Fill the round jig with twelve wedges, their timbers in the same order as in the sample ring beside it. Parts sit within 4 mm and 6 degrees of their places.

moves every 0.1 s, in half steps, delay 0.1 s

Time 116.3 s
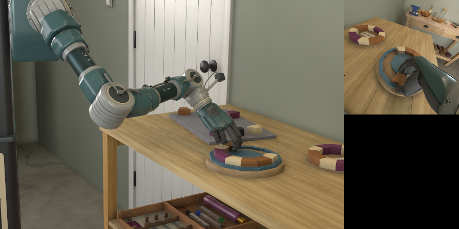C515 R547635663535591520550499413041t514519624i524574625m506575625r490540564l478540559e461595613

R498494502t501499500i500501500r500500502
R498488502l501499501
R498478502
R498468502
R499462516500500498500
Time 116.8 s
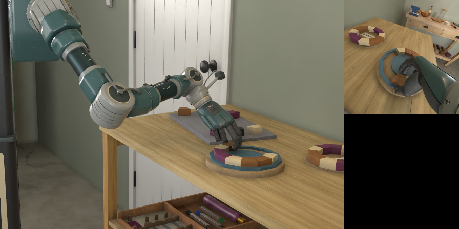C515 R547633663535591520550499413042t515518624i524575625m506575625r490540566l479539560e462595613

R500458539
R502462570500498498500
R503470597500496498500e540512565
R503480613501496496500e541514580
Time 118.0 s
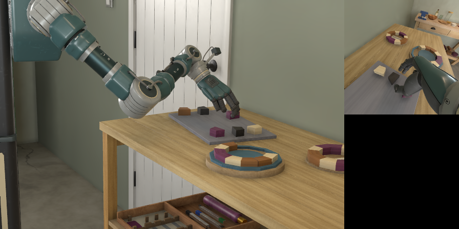C515 R550621716539589524554499416042t515518624i524575625m506575625r490540566l479539560e477598655

R505504617503496496500e506482601
R505506615e502478602
R507508616503496496500e499470606
R506512609e498462600
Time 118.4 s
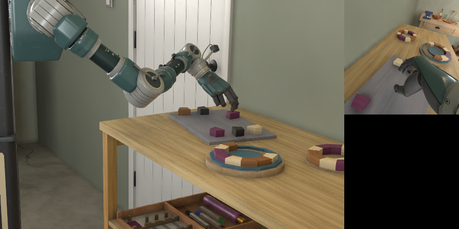C515 R551622739539588526556500417042t515518624i524575625m506575625r490540566l479539560e479595675

R506512601503498496500e502448590
R506514583e504444578
R507516565502498498500e499450567
R506514542e496462550
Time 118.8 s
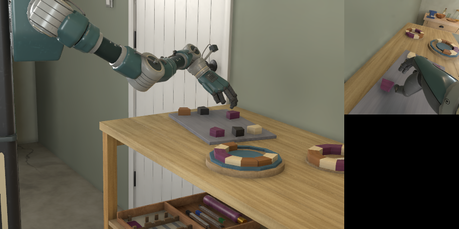C515 R552625760541587528557500418042t515518624i524575625m506575625r490540566l479539560e479586694

R503510523e496474530
R500506508e497486514
Re499494506
hold
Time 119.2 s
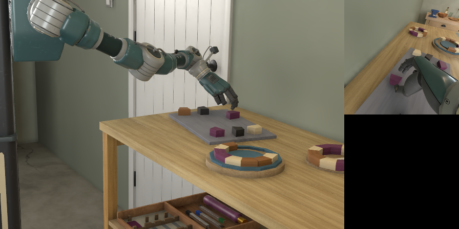C515 R554628766541587529557500418042t515518624i524575625m506575625r490540566l479539560e478581701

hold
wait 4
R496500497
hold
hold
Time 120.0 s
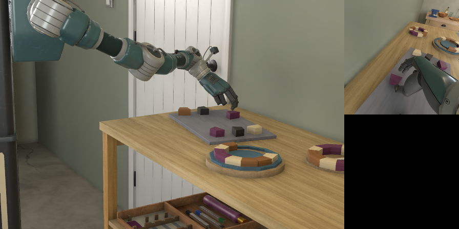C515 R554628766541587529558500418042t515518624i524575625m506575625r490540566l479539560e478581700

R498498500
hold
R498500500
R503508505500500498500
R509520508t500502500i500498500m500498500e494478529
R512526513t500505500l500500499e489468543
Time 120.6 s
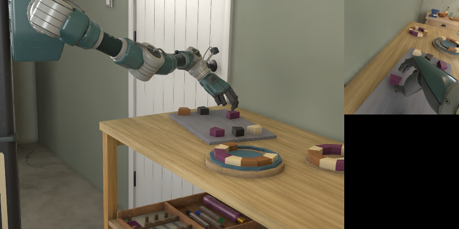C515 R554629766541587529557500418042t515518624i524575625m506575625r490540566l479539560e478580701

R512526511t500502500l500501500e484470550
R507524507t500505500i499497500m500498500l500500499e478478547
R504518503t500499500i500499500m500500501l500500501e480484537
R500510498e487488524
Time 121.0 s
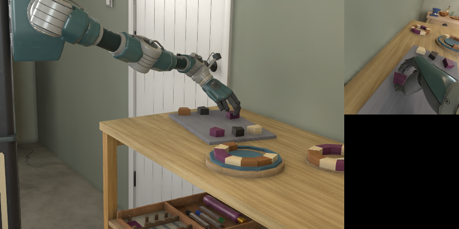C515 R557635769541587529558500418036t515521624i524573625m506573625r490540566l479539559e475575709

Ri500501500m500501500e493496515
R496500497
Rl500500499
hold
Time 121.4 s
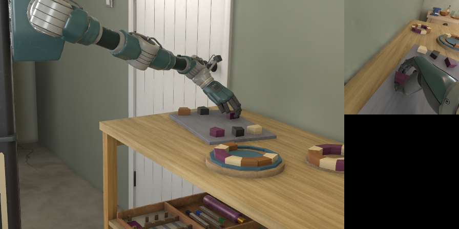C515 R558636769541586529557500418037t515521624i524573625m506573625r490540566l478539560e473574712

Rt500503500i500497500m500497500
Rt500505500i500495500m500495500
hold
Rt500504500i500495500m500495500
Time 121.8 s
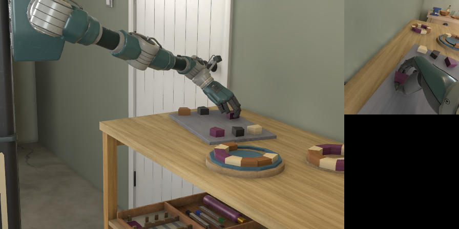C515 R557636769541586529558500418031t515524624i524570625m506570625r490540566l478539559e473574712

Rt499500500i500499500m500499500
Rt500508498i500497499m500497499r500500499
Rt501516496i499494498m500494497r500500497l501500497
Rt502521494i499491497m500491496
Rt502519495r500500497
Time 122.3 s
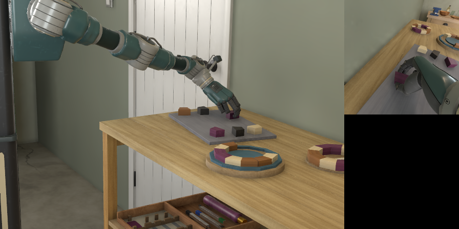C515 R557636769541587529558500418028t515525624i524568625m506568625r490540565l478539559e473574712

Rt502519495i499490498m499491497r500500497l501501497
hold
Rr500500497
Rr500501497l500500498
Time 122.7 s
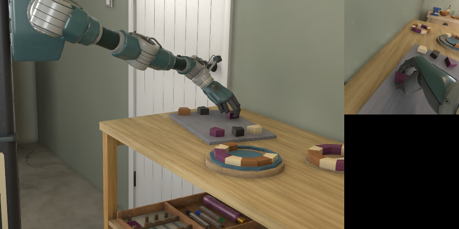C515 R557636769541587529558500418027t515526624i524568625m506568625r490540561l479540555e473574712

hold
Rr500501497l500500498
hold
R495496495
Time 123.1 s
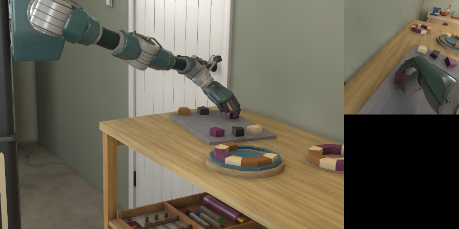C515 R557636769541586529558500418027t515526624i524568625m506568625r490541558l479540552e473574712

Rr500501499l500501499
R495498495
hold
Rr499501499l500501499
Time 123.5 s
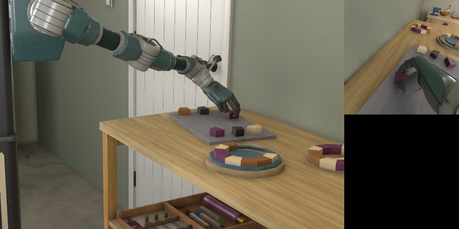C515 R557636769541586529558500418027t515526624i524568625m506568625r490542557l478541551e474575710

hold
R496492497
R496484497
R496472497
R496460499e522482482
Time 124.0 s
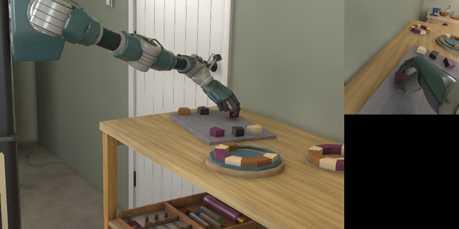C515 R557635768541586529557500418027t515526624i524568625m506568625r490542556l478542551e475575709

R499458484500496500500e540484455
R505462456498490500500e554496413
R510474420498482500500e559518373
R513480395498476498500
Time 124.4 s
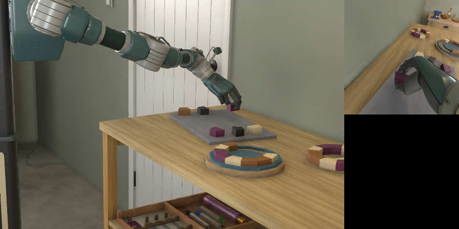C515 R558627764540587530561499421027t515526624i524567625m506568625r490542556l478542551e483573699

R516486383498474498500
R514490382498474498500
R515490387498474498500e513494358
R513494386496472497500e504486362
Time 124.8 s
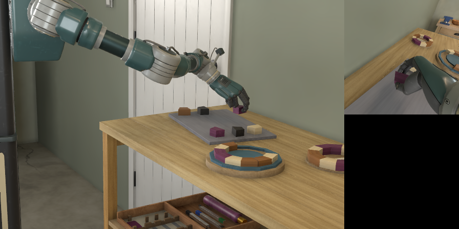C515 R562625740536586535574497433027t515526624i524567625m506568625r490542556l478542551e491577668

R515494385496472497500e494482368
R515496385498474498500e483484374
R515496385498474498500e475480381
R515496385498474498500e470476388
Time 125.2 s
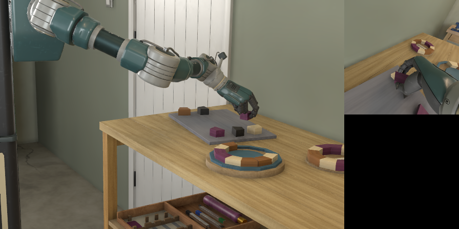C515 R565624717531586540585494447027t515526624i524567625m506568625r490542556l478542551e490574641

R517496385499474496500e466472397
R517498385499474496500e462470406
R515498385499474496500e462468417
R515500385499474496500e460468425
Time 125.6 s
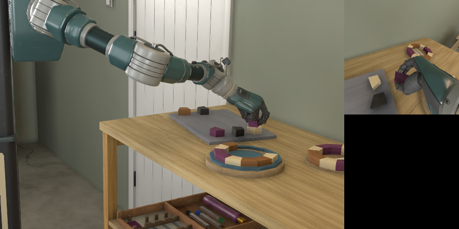C515 R569624694525586544593491464027t515526624i524567625m506568625r490542556l478542551e484568619

R517500385501474496500e462466435
R517500385500474498500e470462449
R515500397500476498500e479462463
R510500420499482496500e488466477
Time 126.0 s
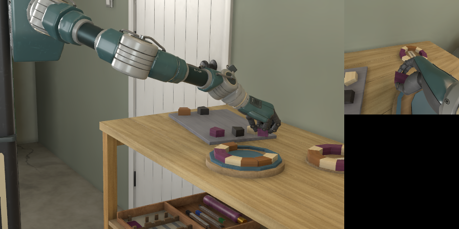C515 R573624671518586548598490481027t515526624i524567625m506568625r490542556l478542551e477561606

R506500440499486496500e498472489
R506500448498488498500e497480493
R506502448500488498500e495496495
R504504450500488498500e491516494
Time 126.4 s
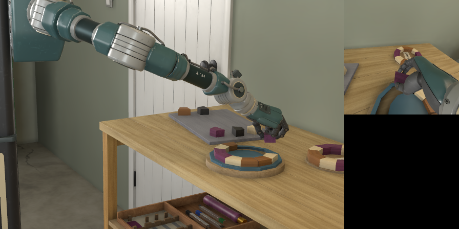C515 R575625658515586549599488492027t515526624i524567625m506568625r490542556l478542551e475555602

R503502458498490498500
R500502469498492498500
R498502481500494498500
R496502489500496500500
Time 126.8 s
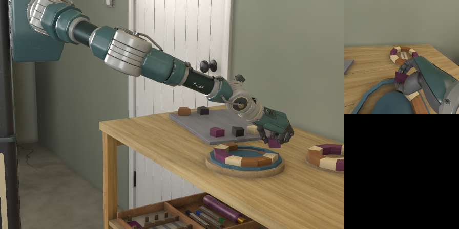C515 R577626649513586550599486498027t515526624i524567625m506568625r490542556l478542551e473558601

R496500497
R498498502500498500500
hold
Ri498489497m500492498r500501500
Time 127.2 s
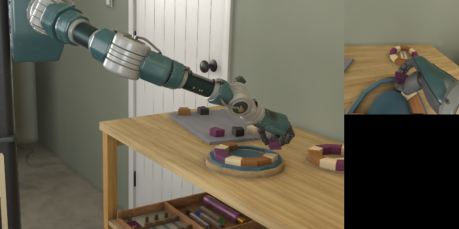C515 R577627648512586550599486500027t515526624i524567625m506568625r490542556l478542551e472561601

hold
hold
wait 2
R497496505
R496496507
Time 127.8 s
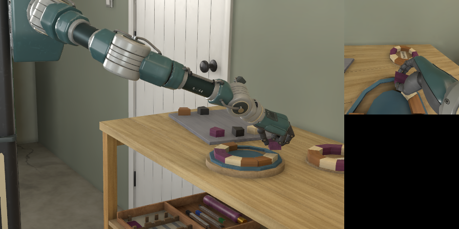C515 R577627648512586550599486500027t515526624i523567625m506568625r490543556l478542551e472561601

hold
hold
hold
R495508505
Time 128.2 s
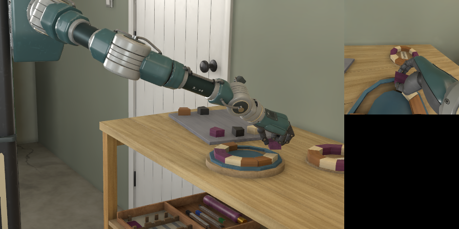C515 R577627649512586550599486500027t515526624i523567625m506568625r490543556l478542551e472561601

R493520507498498500500
R491526504
R489520502
R487514502
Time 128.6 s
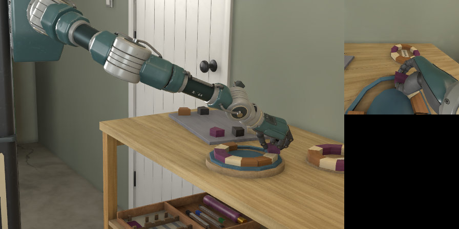C515 R576631649512586550599486501027t515526624i523567625m506568625r490543556l478542551e472563602

R487508502
R487504502500500500500
R487502502501500504500
R493500503500500512500
